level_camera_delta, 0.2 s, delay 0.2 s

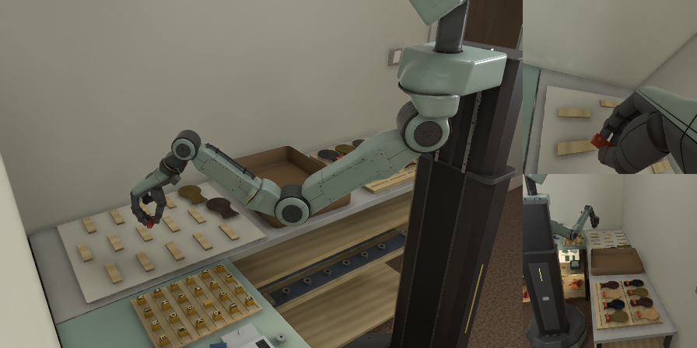R -339 718 1132, 0 100 0, -100 0 9, 8, tips 19 43 148, 30 71 149, 7 70 149, -13 52 67. Base. Camera 879, -1 45 89, 100 2 0

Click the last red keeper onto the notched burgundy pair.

R500500500500500500492t501519493i499491497m500491496r500500500 B409500499
